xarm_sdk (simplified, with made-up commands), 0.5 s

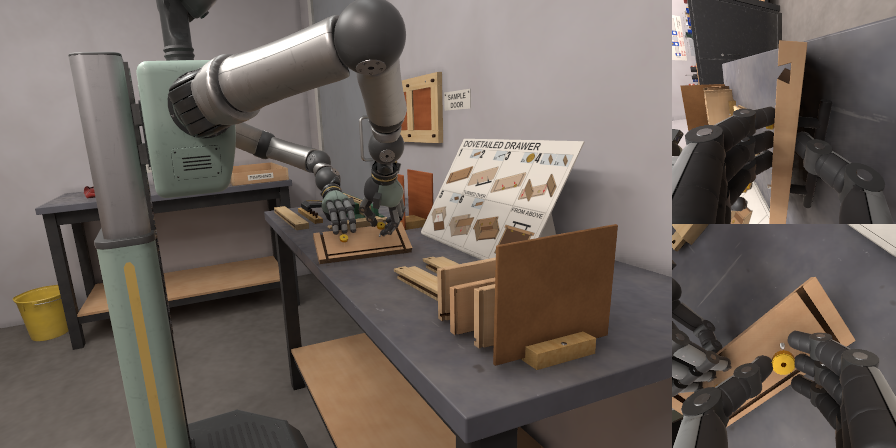R 469 -139 885, 17 51 -84, 72 -65 -24, 18, tips 0 -19 145, 23 13 147, 0 17 147, -23 13 147. L 396 -64 856, -18 -85 -50, 10 49 -87, 13, tips 0 16 144, 23 -14 146, 0 -14 146, -23 -14 146. Base. Camera -29 -1110 1141, 35 91 -22, 92 -38 -7
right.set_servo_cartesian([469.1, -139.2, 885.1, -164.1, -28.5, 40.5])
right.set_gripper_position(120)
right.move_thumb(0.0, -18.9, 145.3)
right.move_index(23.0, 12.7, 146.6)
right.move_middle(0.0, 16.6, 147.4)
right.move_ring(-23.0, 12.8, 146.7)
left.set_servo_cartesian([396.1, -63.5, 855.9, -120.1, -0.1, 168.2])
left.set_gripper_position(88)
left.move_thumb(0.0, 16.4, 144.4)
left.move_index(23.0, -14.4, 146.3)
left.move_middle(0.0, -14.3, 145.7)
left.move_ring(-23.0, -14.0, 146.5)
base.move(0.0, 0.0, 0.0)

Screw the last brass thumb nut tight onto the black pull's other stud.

right.set_servo_cartesian([468.9, -139.1, 885.3, -164.1, -28.5, 40.5])
right.set_gripper_position(18)
right.move_thumb(0.0, -16.9, 145.3)
right.move_index(23.0, 13.7, 146.6)
right.move_middle(0.0, 12.7, 146.4)
right.move_ring(-23.0, 13.8, 146.7)
left.set_servo_cartesian([396.3, -63.8, 856.5, -120.0, -0.1, 168.2])
left.set_gripper_position(0)
left.move_thumb(0.0, -7.3, 132.2)
left.move_index(23.0, -1.4, 141.3)
left.move_middle(0.0, -2.7, 141.8)
left.move_ring(-23.0, -1.0, 141.5)
base.move(0.0, -0.1, 0.0)
